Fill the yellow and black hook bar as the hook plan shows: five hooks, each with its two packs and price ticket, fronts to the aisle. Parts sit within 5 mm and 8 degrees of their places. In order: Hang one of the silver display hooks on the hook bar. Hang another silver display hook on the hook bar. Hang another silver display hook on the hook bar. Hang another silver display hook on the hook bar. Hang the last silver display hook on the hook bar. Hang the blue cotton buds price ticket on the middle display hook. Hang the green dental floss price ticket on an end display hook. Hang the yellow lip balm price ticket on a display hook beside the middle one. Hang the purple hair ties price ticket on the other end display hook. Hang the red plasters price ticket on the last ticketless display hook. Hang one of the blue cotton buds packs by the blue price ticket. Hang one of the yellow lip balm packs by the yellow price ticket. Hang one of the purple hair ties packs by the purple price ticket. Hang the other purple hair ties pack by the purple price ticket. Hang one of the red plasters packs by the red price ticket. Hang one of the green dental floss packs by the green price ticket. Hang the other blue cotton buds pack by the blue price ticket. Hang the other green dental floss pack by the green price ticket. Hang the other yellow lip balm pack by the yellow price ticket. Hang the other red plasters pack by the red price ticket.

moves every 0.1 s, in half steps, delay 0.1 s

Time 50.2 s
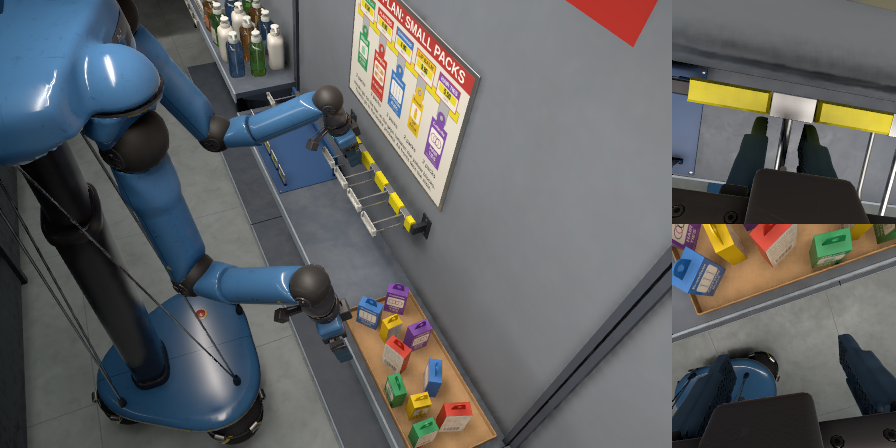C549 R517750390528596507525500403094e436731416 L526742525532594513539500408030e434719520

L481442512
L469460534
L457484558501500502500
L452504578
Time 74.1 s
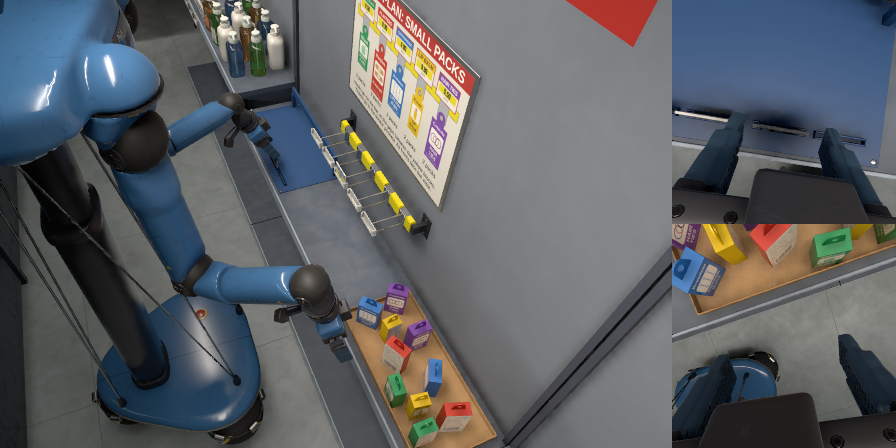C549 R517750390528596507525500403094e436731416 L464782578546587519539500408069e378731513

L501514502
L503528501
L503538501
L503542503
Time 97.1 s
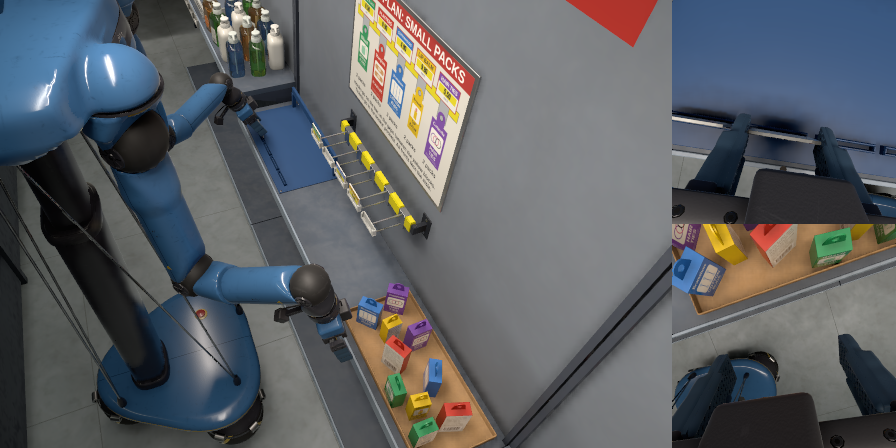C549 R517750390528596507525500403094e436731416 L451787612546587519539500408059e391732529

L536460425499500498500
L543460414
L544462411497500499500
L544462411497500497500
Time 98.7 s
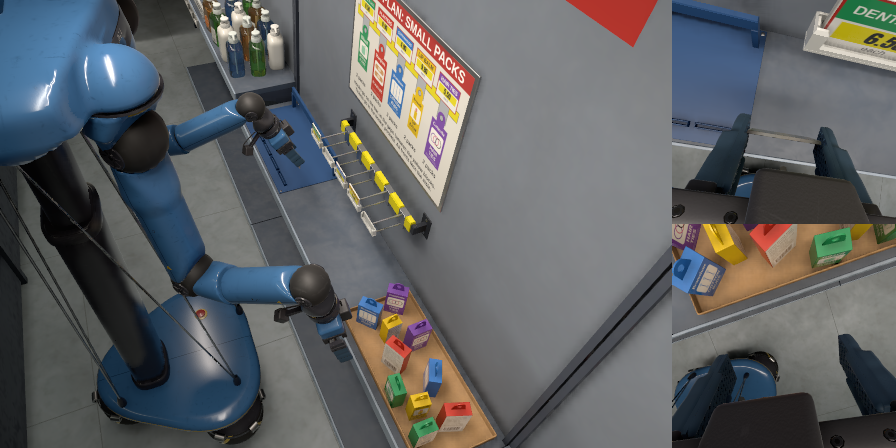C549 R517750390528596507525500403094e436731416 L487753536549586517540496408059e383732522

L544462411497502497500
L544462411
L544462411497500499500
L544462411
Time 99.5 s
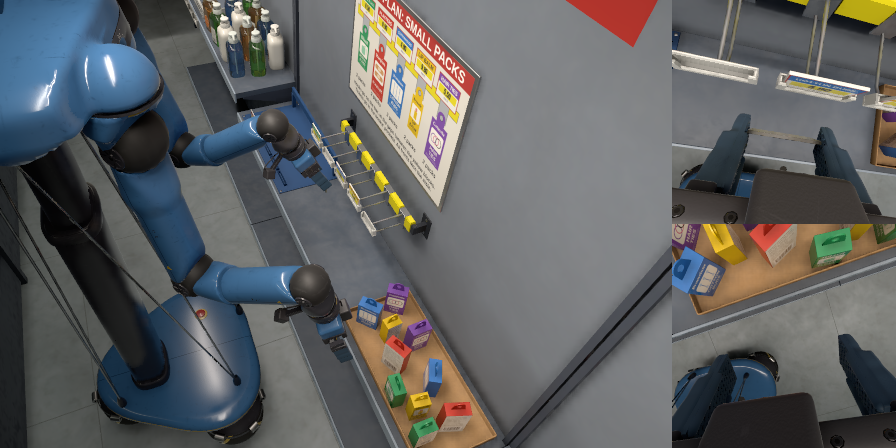C549 R517750390528596507525500403094e436731416 L507736496551585514539492408059e411728513

L544460411497500499500
L544460411
L542462412497502499500
L545468419
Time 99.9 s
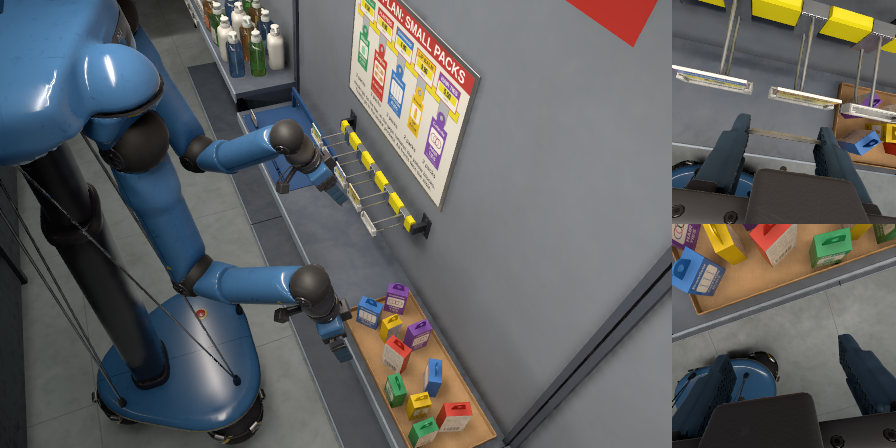C549 R517750390528596507525500403094e436731416 L516727476551585514539491408059e426721502

L549474428
L555482443497500499500
L556490458
L545496473
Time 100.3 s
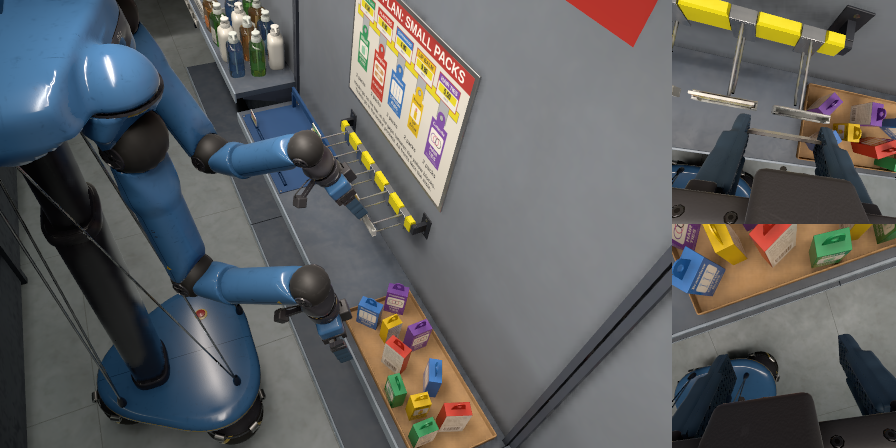C549 R517750390528596507525500403094e436731416 L527723461551585513539490408059e437712492

L528498484
L513500495
hold
hold
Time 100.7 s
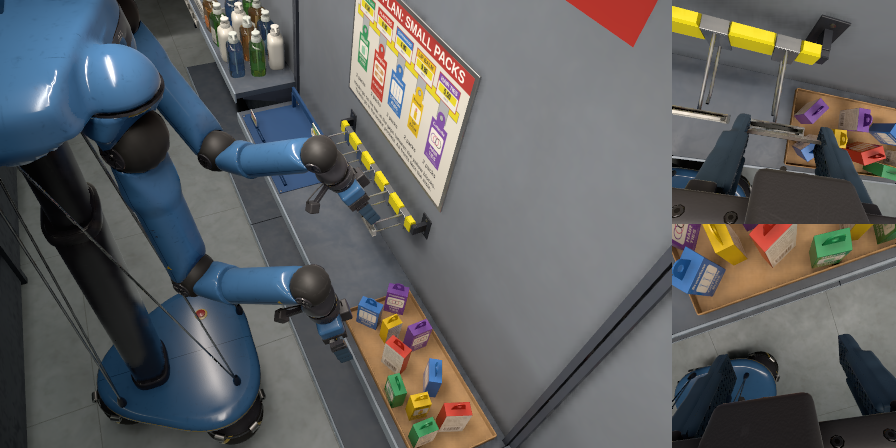C549 R517751390528596507525500403094e436731416 L533722458551585512539490408059e441706489

hold
L503504501502500499500
L507510501
L505514502
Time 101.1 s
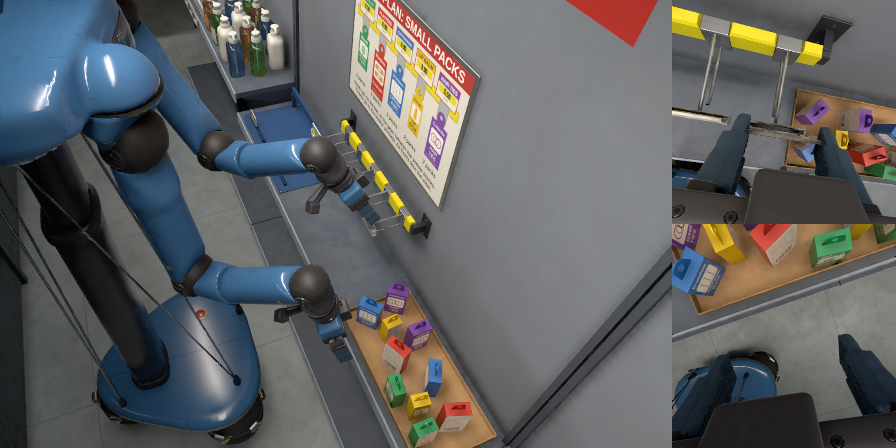C549 R517750390528596507525500403094e436731416 L533723458552585513539490408059e441707489

L503514503
L503512503
L504508505
L500504506
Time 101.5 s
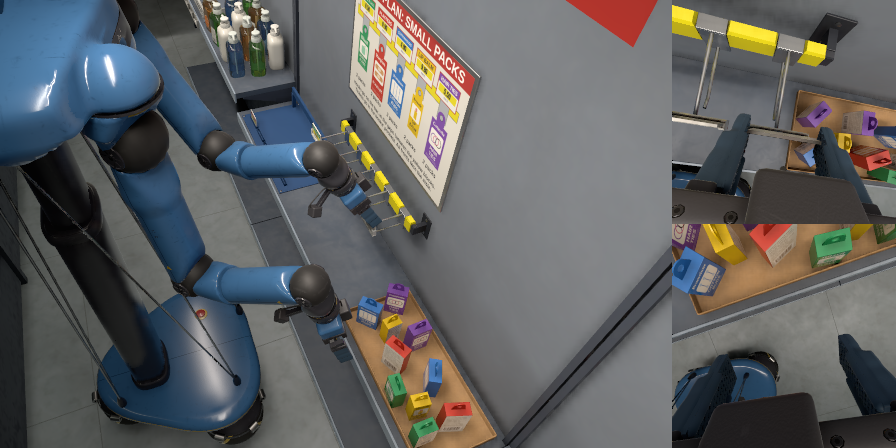C549 R517750390528596507525500403094e436731416 L534726458552585513539490408059e441707489

L499504509
L499508507504500500500
L501514502510500503500
L501518497513500506500
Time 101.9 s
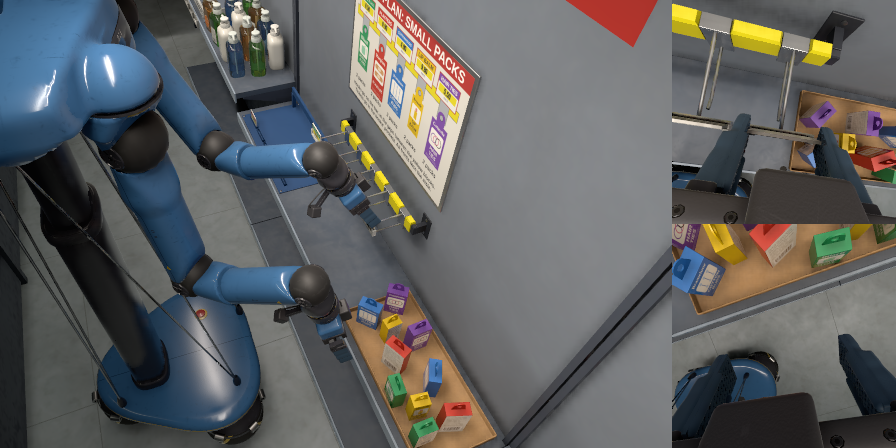C549 R517750390528596507525500403094e436731416 L534727459551585514538492408059e441708490

L500518496513498506500
L501510497508500503500
L500502500503500501500
L498498501
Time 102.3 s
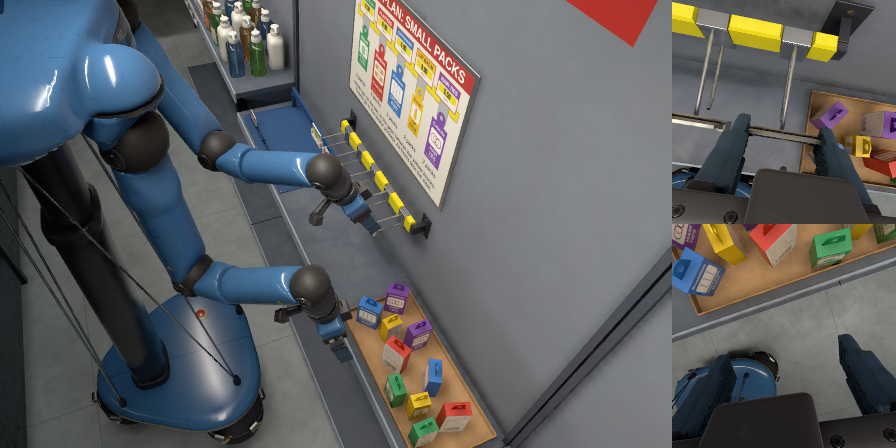C549 R517751390528596507525500403094e436731416 L534731459548585521539500408059e442706488

hold
hold
hold
L500500500500500500510
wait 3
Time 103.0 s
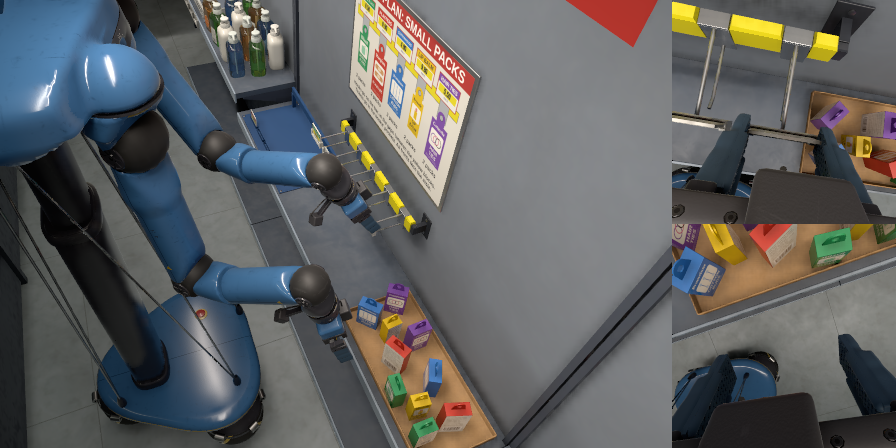C549 R517750390528596507525500403094e436731416 L534731459548585521539500408059e442706487

hold
hold
L497494497
L490484496
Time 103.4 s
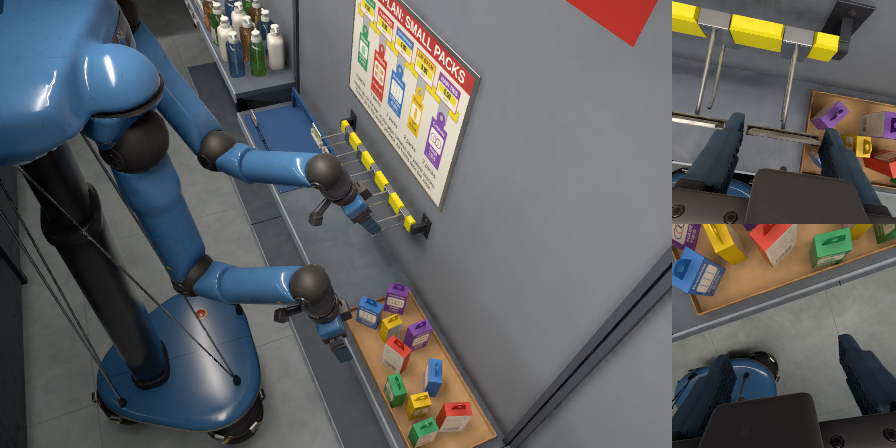C549 R517750390528596507525500403094e436731416 L534731459548585521539500408069e442706487

L476474495
L460466497
L447472513
L439492542
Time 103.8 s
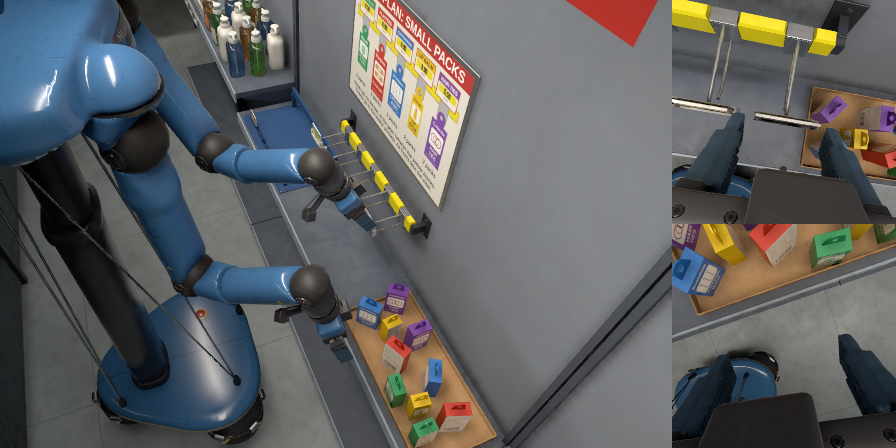C549 R517751390528596507525500403094e436731416 L529725458549585521539500408069e440707487

L441512567
L448524584501500502500
L453530592
L456532593
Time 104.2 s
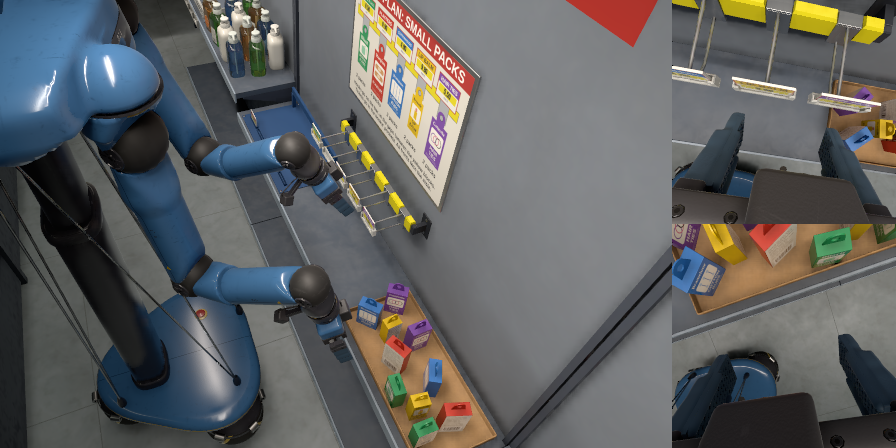C549 R517750390528596507525500403094e436731416 L517726471549585520539500408069e430717495

L456534593
L457532591
L457532591
L455532592
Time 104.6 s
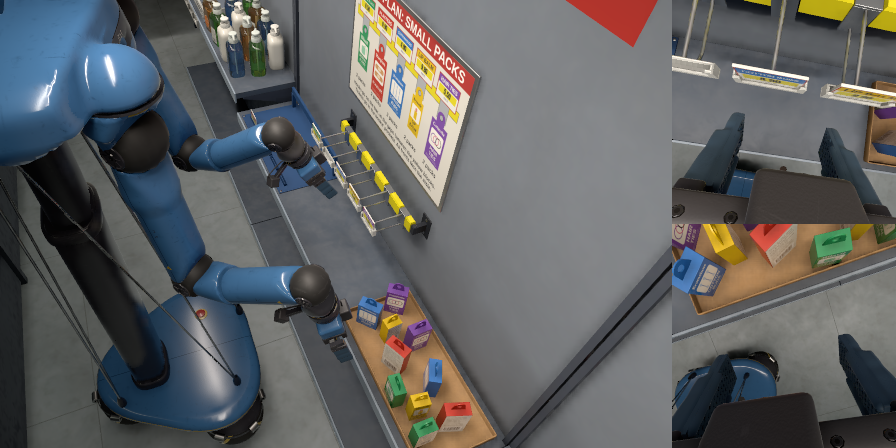C549 R517750390528596507525500403094e436731416 L507733491548585520539500408069e417726508

L455530592
L457530591
L457532591
L456532589499500503500
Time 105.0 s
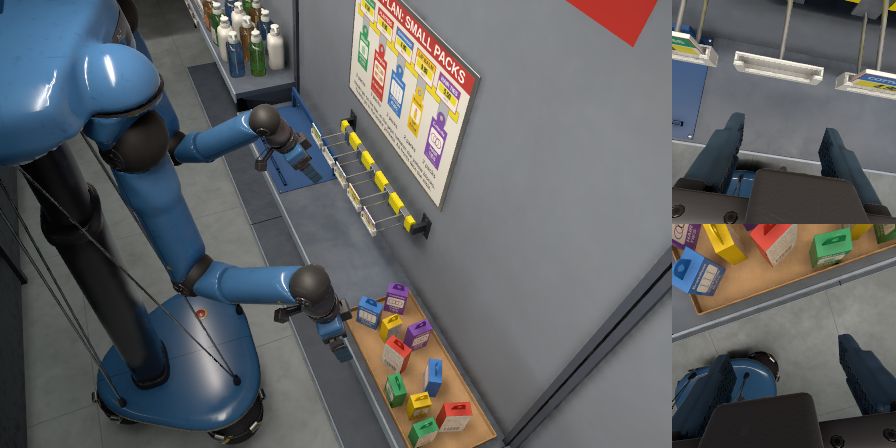C549 R517750390528596507525500403094e436731416 L498740512548585520539500408069e403731518

L456530589
L456530589
L455530592
L457530591
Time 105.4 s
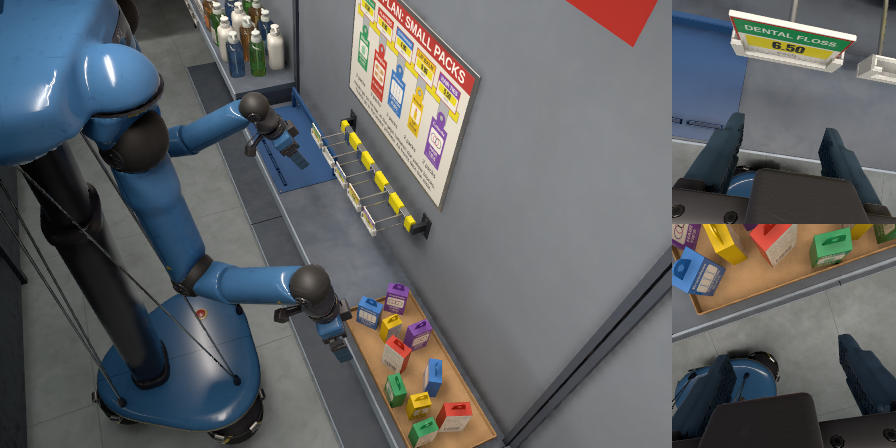C549 R517750390528596507525500403094e436731416 L488747532547586519538500408069e389732522

L457530591
L456532589
L456532589
L457530591
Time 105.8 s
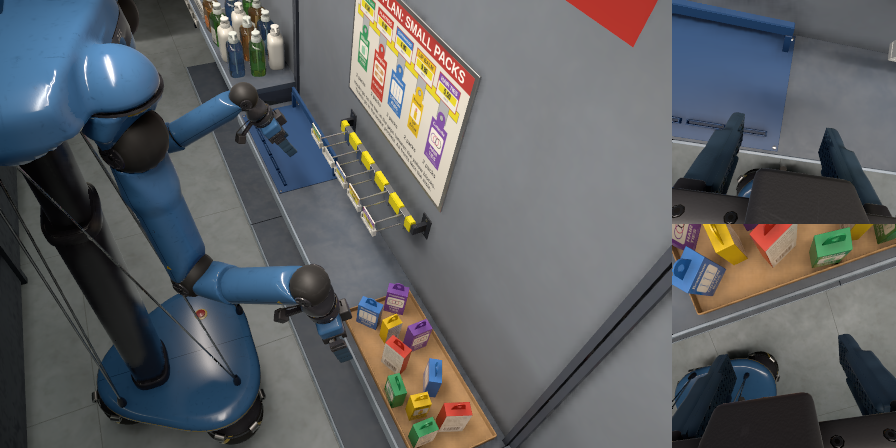C549 R517750390528596507525500403094e436731416 L479754552547586519538500408069e379731519

L455530592
L455532592501498502500
L458532593
L458532593
